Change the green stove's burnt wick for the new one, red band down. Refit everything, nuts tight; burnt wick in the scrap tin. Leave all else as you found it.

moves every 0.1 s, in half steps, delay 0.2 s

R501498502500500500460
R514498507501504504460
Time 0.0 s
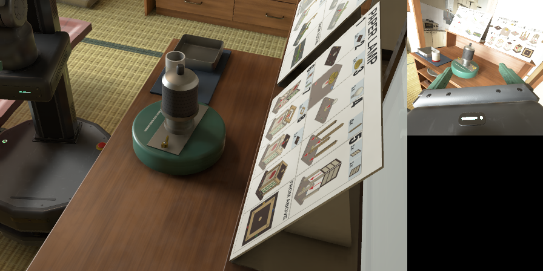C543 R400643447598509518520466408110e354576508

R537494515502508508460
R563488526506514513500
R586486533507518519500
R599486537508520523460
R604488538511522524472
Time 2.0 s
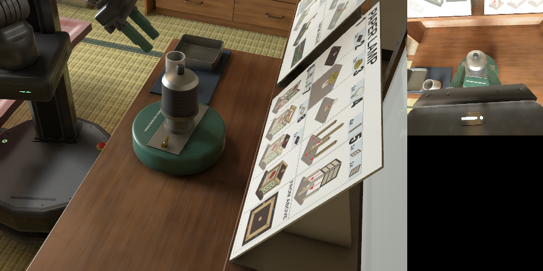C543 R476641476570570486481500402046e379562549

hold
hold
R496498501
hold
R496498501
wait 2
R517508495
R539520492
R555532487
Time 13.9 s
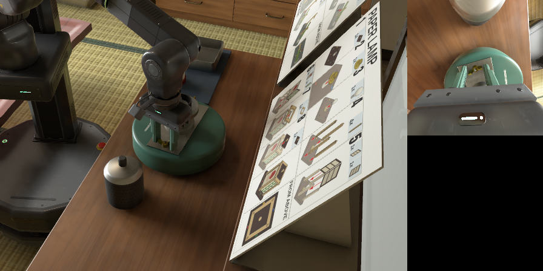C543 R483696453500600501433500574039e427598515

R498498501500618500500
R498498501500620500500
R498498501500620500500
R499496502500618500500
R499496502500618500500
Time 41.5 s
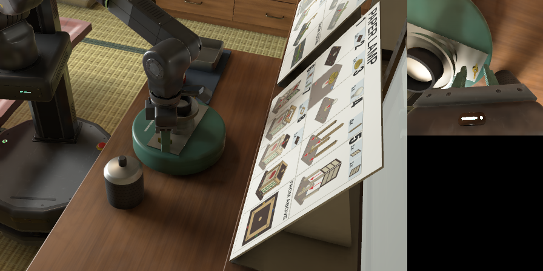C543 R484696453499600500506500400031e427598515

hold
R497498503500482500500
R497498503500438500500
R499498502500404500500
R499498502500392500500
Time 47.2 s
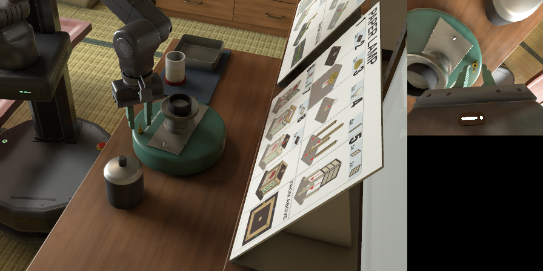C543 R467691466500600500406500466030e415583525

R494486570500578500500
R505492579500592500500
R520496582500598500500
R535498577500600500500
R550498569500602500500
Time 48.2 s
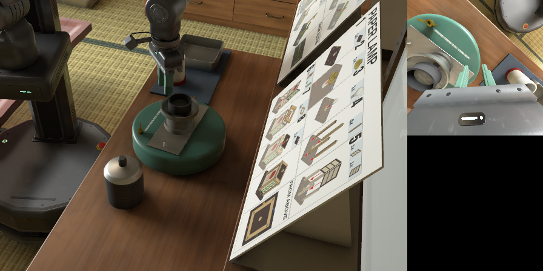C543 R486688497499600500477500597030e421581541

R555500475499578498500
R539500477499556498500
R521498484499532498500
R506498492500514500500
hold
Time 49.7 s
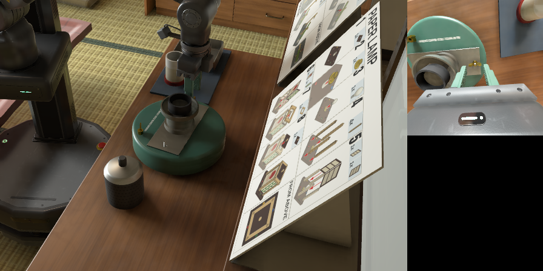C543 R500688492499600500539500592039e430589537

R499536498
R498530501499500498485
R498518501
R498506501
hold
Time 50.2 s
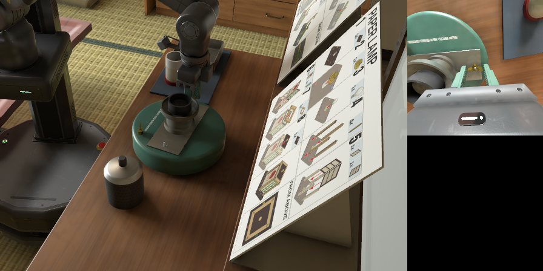C543 R500696492501600500539499592039e432591536

hold
hold
R498498501500490500500
R498498501500450500500
R498498501500406500500
R498498501498384501500
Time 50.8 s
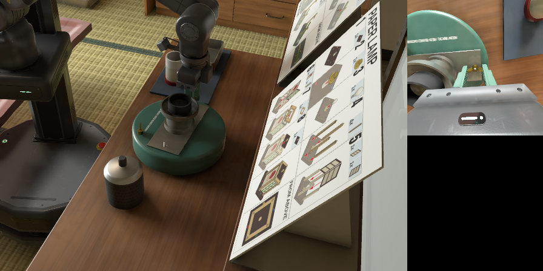C543 R500696492501600501532499595033e432591536

R498498501498382501500
R498498501500382500500
R498498501500380500500
R498498501500380500500
R498498499500380500500
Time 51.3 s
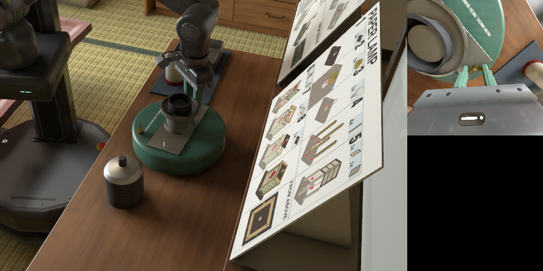C543 R500696492500600501432499574033e433592536

R498498499500382500500
R498500499500390500510
R498500501500430500506
hold
R498500501500496500500
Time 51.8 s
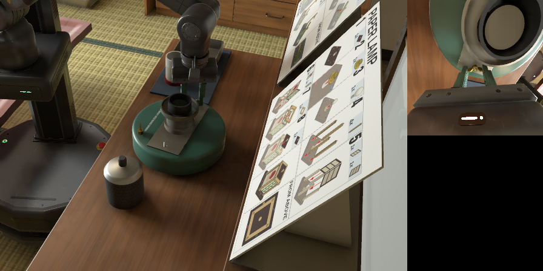C543 R500696492499600500403499478033e433592536

R498498501500508500500
R498498501500550500500
R498498501499594498500
R498498501500616500500
R498498501500620500500
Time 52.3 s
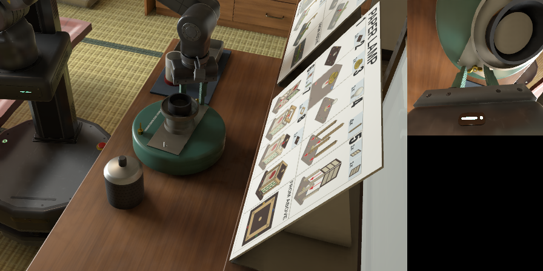C543 R500696492499600501400499498039e432592536

R500498500500620500500
R498498501500618500500
R498498501500618500500
R498498501500618500500
R498498501500620500500
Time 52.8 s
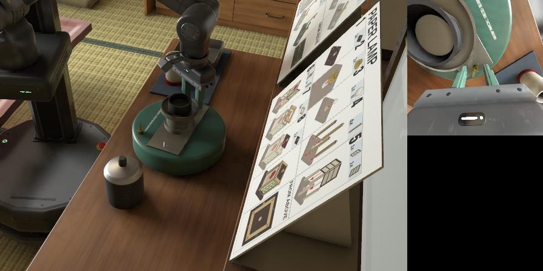C543 R500696492500600501455500589039e432592536

R498500501500620500500
R498500501500618500500
R498498501500618500500
R498498501500620500500
R500498500500612500485
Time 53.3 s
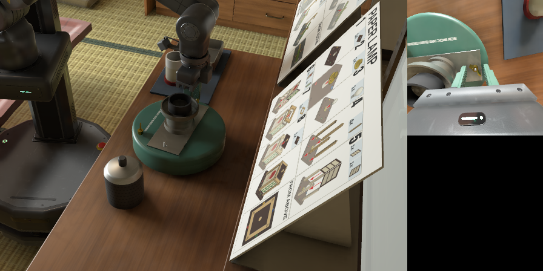C543 R500696492500600500561500580039e432591536

R500498500500568500500
R498498501500524500500
hold
R498498501499492498500
R499498502499450498500
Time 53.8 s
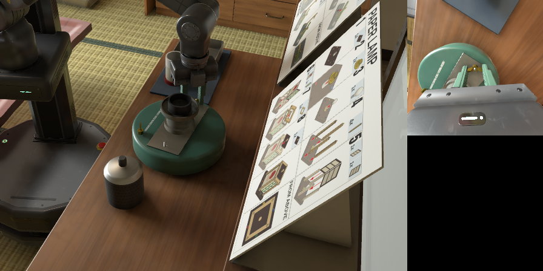C543 R500696492500600500596500527033e432592536

R499498502500406500500
R499498502500384500500
R496498501500380500500
R496498501500380500500
R496500501500382500500
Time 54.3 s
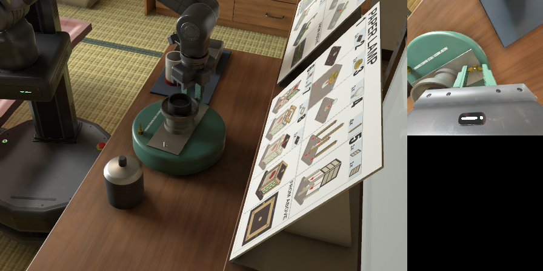C543 R500696492501600500556500583033e432591536

R496500501500382500500
R496500501500380500500
R496500501500380500500
R496500499500382500500
R496500499500382500500
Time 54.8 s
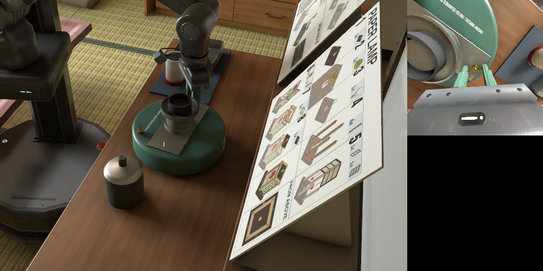C543 R500696492501600501450500587033e432592536

R498500499500380500500
R498500499498380501500
R498500499498390501510
R498500499500430500506
hold
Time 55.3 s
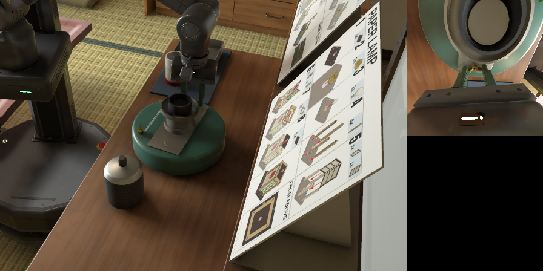C543 R500696492500600500400500494033e432592536

hold
R498498501500508500500
R498498501500550500500
R498498501498594501500
R498498501498614501500
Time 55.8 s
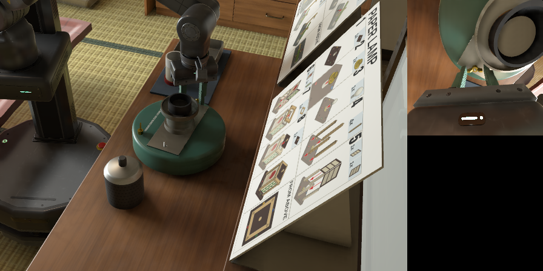C543 R500696492499600501402500480039e433592536

R499498502500618500500
R498498501500620500500
R498498501500620500500
R500498500500620500500
R498498501500620500500
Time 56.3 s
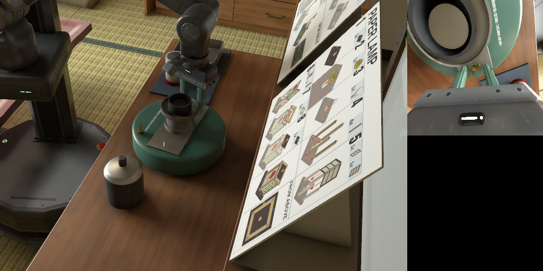C543 R500696492500600500436499577039e432592536

R498500501500618500500
R498498501500618500500
R498498501500620500500
R498498501500620500500
R498500501500618500500
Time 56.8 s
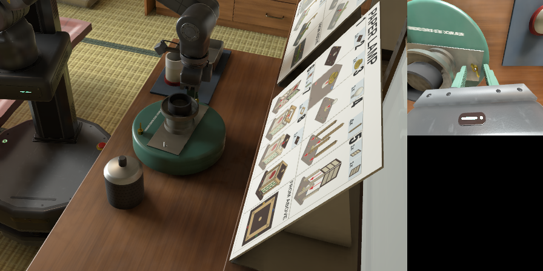C543 R500696492500600500542500591039e432592536

R500500500500610500485
R498498501500570500500
hold
R498498501
hold
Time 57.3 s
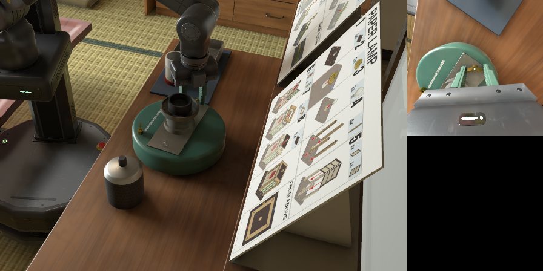C543 R500696492500600500596500527039e432592536

hold
R498498501500492500500
R498498501500450500500
R498498501499406498500
R498500501499386498500
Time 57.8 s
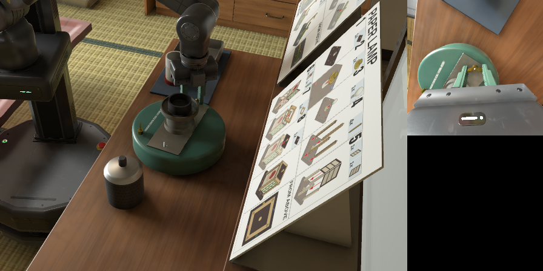C543 R500696492500600500594500534033e432592536

R498500501500382500500
R498500501500380500500
R498500501500380500500
R498500501500382500500
R498500501500382500500
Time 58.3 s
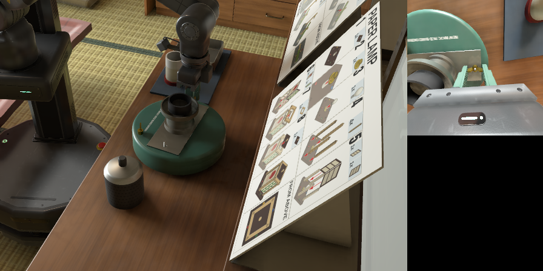C543 R500696492500600500515500599033e432592536

R498500501500380500500
R498500501500380500500
R498500501500380500500
R498500501500382500500
R498500501500382500500
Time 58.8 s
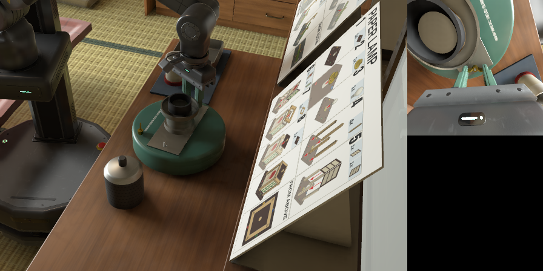C543 R500696492500600500417500556033e432592536

R498500499500388500500
R498500499500430500500
R498500501500476500500
R498500501500496500500
hold
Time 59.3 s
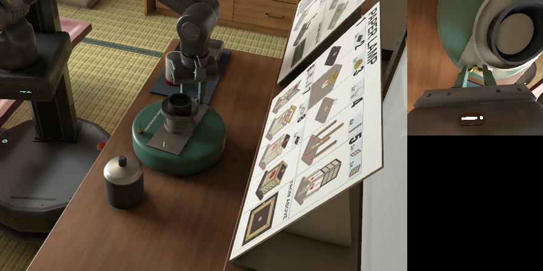C543 R500696492500600500404500474033e432592536

R498500501500500500510
R498500501500500500506
hold
hold
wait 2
R498498501500508500500
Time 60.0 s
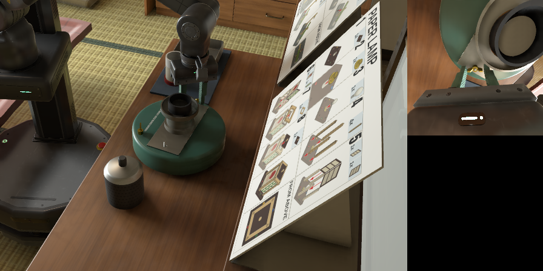C543 R500696492499600500404500473039e433592536

R498498501500550500500
R498498501500596500500
R498498501500616500500
R500498500500618500500
R500498500500618500500
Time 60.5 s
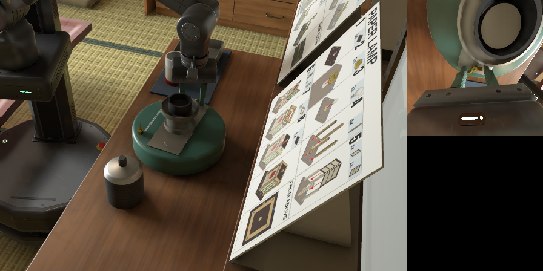C543 R500696492500600501402499521039e432592536

R498498501500620500500
R498498501500620500500
R498498501500620500500
R498500501500618500500
R498500501500618500500
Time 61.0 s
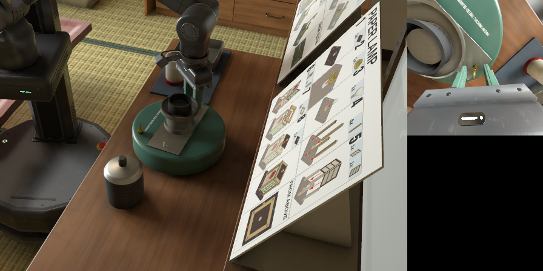C543 R500696492500600501476499597039e432592536

R498498501500620500500
R498498501500620500500
R498498501500618500500
R498498501500610500485
R500498500500570500500
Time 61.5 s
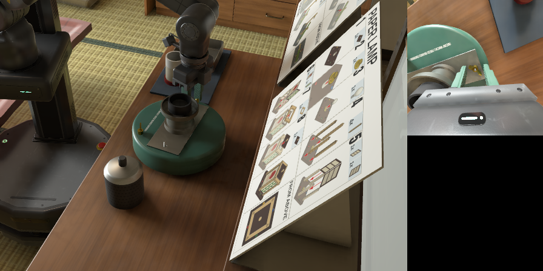C543 R500696492500600500577500564039e432591536

hold
R498500501500504500500
R498500501500492500500
R498500501500450500500
R498500501500404500500
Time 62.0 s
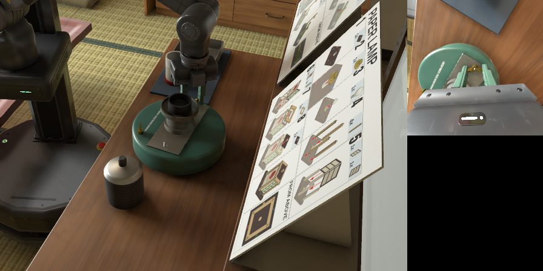C543 R500696492500600500596500527033e432592536

R498500501500384500500
R498500501500382500500
R498500501500382500500
R498500501500380500500
R498500501500380500500
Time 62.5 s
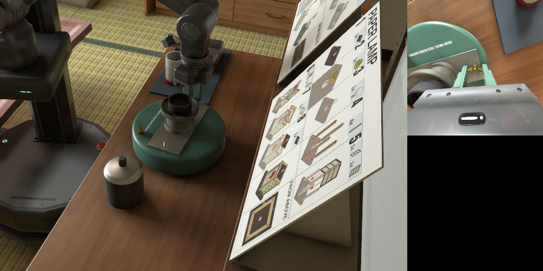C543 R500696492500600500537500593033e432592536

R498500501500380500500
R498500501500382500500
R498500501500382500500
R498500499500380500500
R498500499500380500500
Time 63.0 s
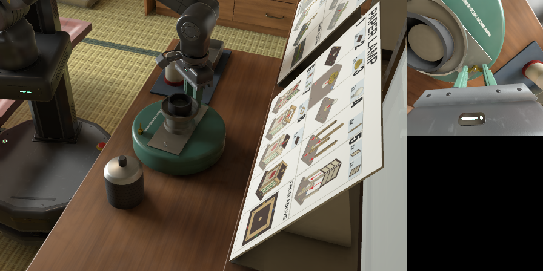C543 R500696492500600500433500574033e432592536

R498500499500380500500
R498500499500388500510
R498500499500430500506
hold
hold
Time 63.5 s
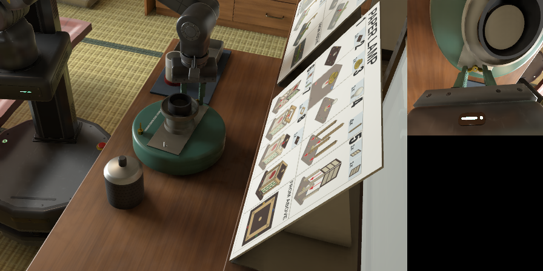C543 R500696492500600500403500477033e432592536

R498498501500508500500
R498498501500550500500
R498498501500596500500
R498498501500616500500
R498498501500618500500
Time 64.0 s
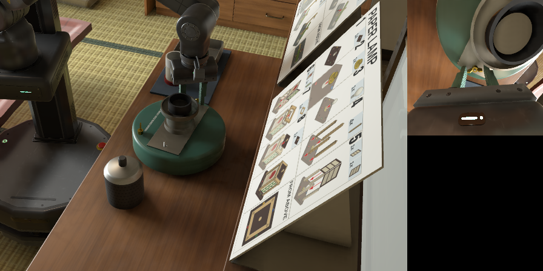C543 R500696492500600500400500499039e432592536

R500498500500618500500
R500498500500620500500
R499500502500620500500
R499500502500618500500
R498498501500618500500
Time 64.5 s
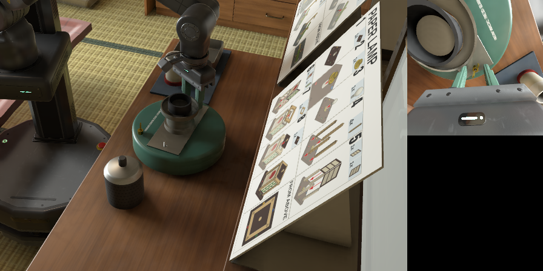C543 R500696492500600500455500589039e432592536

R498498501500620500500
R498498501500620500500
R498498501500620500500
R498498501500618500500
R498498501500610500485
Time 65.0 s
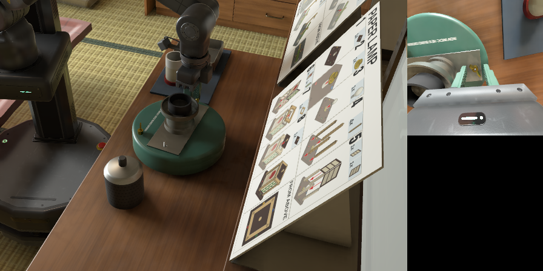C543 R500696492500600500561500579039e432592536

R498498501499570498500
hold
R498498501500504500500
R498498501500492500500
R498498501500450500500
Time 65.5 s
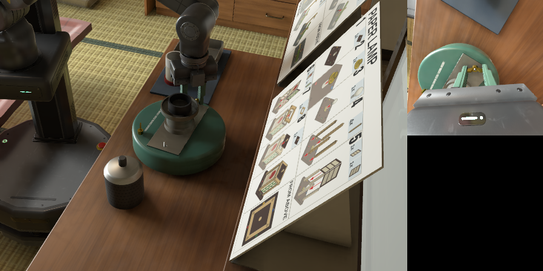C543 R500696492500600500596500526033e432591536

R498498501500404500500
R498498501500384500500
R498498501500382500500
R498498501500382500500
R498498501500380500500
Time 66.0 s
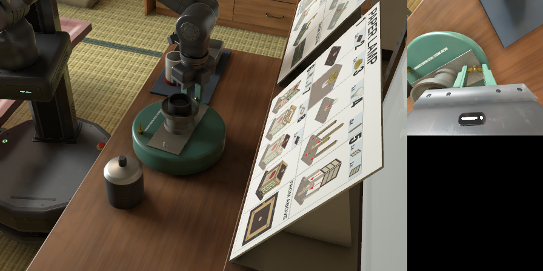C543 R500696492501600500557500582033e432591536

R498500501500380500500
R498500501500380500500
R498500501500380500500
R498500501500382500500
R498500501500382500500
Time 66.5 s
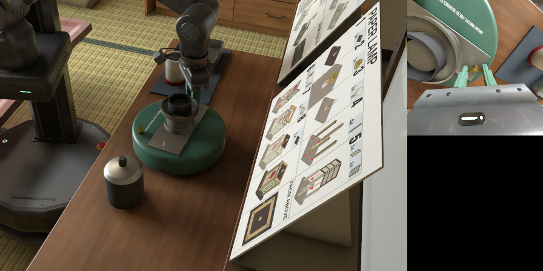C543 R500696492500600500450500587033e432592536

R498500501500380500500
R498500501500380500500
R498500501500388500510
R498500501500430500506
hold
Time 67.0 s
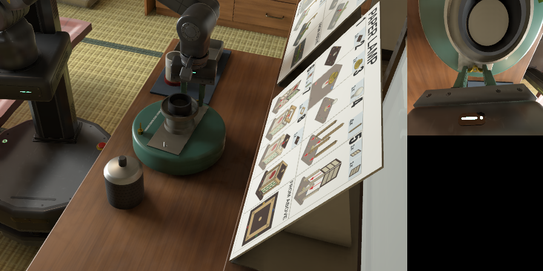C543 R500696492500600501400500493033e433592536

hold
R498498501500508500500
R498498501500550500500
R498498501500594500500
R498498501500614500500
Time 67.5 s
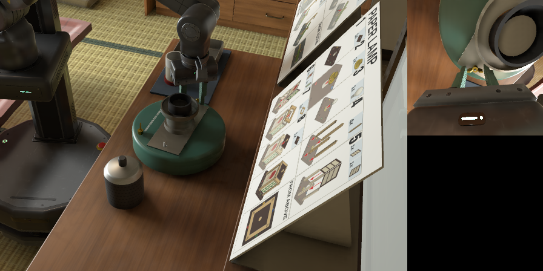C543 R500696492499600501402500480039e433592536

R498498501500620500500
R498498501500620500500
R498498501500620500500
R498498501500620500500
R500498500500618500500
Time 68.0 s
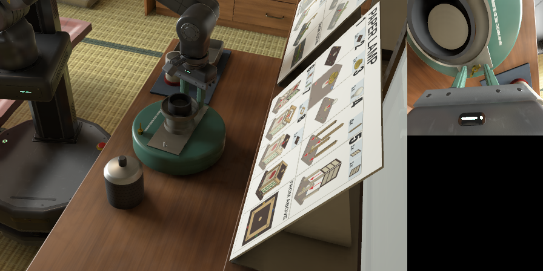C543 R500696492500600501436499577039e432592536

R500498500500618500500
R498498501500618500500
R498498501500620500500
R498498501500620500500
R498500501500618500500
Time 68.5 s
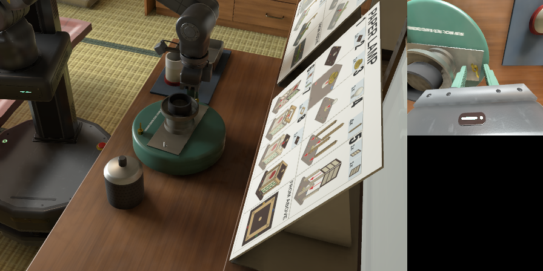C543 R500696492501600500542500591039e432591536

R498500501500610500500
R498498501500570500500
hold
R498498501500504500500
hold
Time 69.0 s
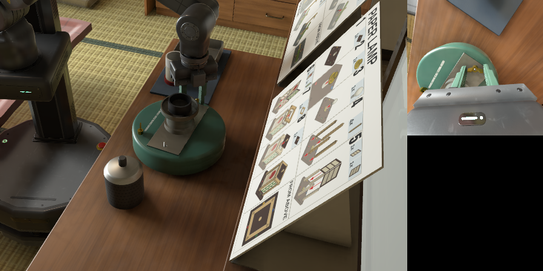C543 R500696492500600500596500527039e432591536

hold
R498498501500500500485
hold
hold
hold
R498500501499492498500
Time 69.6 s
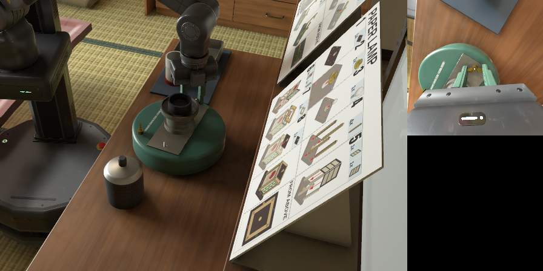C543 R500696492500600500597500526033e432592536

R498500501499454498500
R498500501500414500500
R498500501500396500500
R498500501500392500500
R498500501500392500500
